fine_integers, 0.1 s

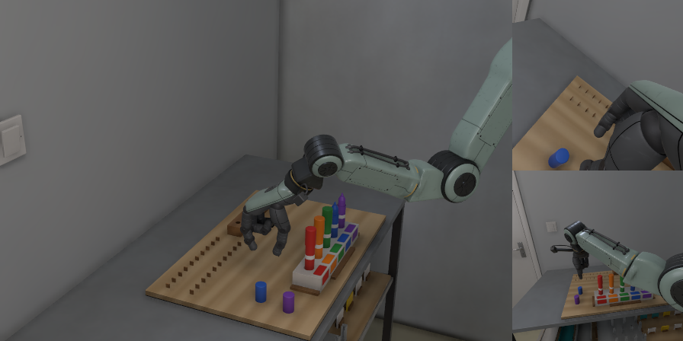R 478 491 147, -1 -1 -100, 98 20 -1, 22, tips 19 28 149, 20 85 150, 8 52 90, -14 48 79. Base. Camera -293 1582 899, 54 -74 -39, -81 -59 0
47801,49089,14710,19849,24290,-234,2175,1941,2790,14858,1994,8513,15027,792,5236,8962,-1363,4822,7929,0,0,0

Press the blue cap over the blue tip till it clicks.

47843,49628,11693,19862,24328,-19,2188,1947,2766,14861,1946,8502,15016,781,5254,8992,-1362,4821,7940,-15,-1,1
